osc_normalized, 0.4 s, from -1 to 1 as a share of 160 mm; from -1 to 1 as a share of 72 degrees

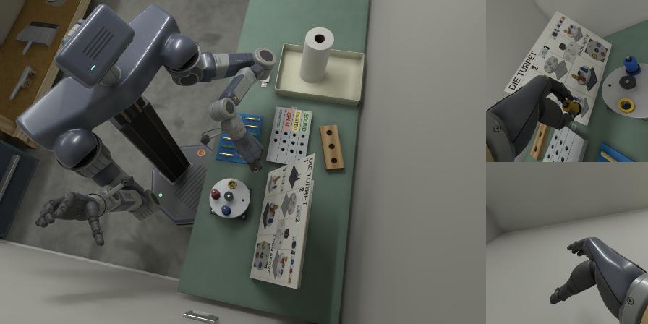R 351 -303 617, 82 -26 50, -52 -1 85, 96, tips 15 -12 123, 21 106 124, 4 106 125, -13 107 122, -28 104 102. L 424 146 186, 20 5 -98, -95 24 -18, 19, tips 15 -29 124, 24 -63 126, 6 -63 125, -10 -43 56, -22 -42 51. Base. Camera 700 -117 1271, -26 21 -94, 75 66 -6

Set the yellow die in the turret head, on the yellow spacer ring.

[0.001, -0.005, -0.002, 0.000, 0.000, 0.000, -1.00, 0.000, 0.000, 0.000, 0.000, 0.000, 0.000, 0.000, 0.000, 0.000, 0.000, 0.000, 0.000, 0.000, 0.000, 0.000, -0.169, -0.461, -0.188, -0.043, 0.120, 0.100, 0.92, -0.001, 0.020, 0.004, -0.001, -0.014, 0.002, 0.001, -0.006, 0.001, 0.000, 0.000, 0.000, 0.000, 0.000, 0.000, 0.000, 0.000, 0.000]
